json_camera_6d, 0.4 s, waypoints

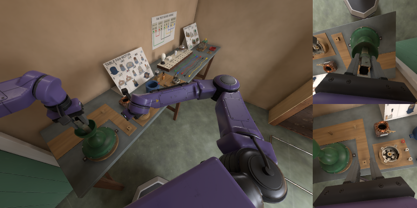R -154 54 572, -45 27 85, 62 -59 51, 30. L -335 86 463, 0 66 75, -88 36 -32, 33. Base. Camera 1432, 0 -66 -75
{"right": {"position": [-0.154, 0.054, 0.572], "rotation": [-0.639, -0.762, -0.100, 0.623, -0.590, 0.514], "gripper": 0.030}, "left": {"position": [-0.335, 0.086, 0.463], "rotation": [0.483, 0.661, -0.574, -0.876, 0.362, -0.320], "gripper": 0.033}, "base": [0.000, 0.000, 0.000]}

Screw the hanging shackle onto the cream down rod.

{"right": {"position": [-0.156, 0.054, 0.573], "rotation": [-0.640, -0.762, -0.099, 0.623, -0.590, 0.514], "gripper": 0.029}, "left": {"position": [-0.337, 0.087, 0.465], "rotation": [0.453, 0.670, -0.588, -0.891, 0.332, -0.308], "gripper": 0.050}, "base": [0.000, 0.000, 0.000]}
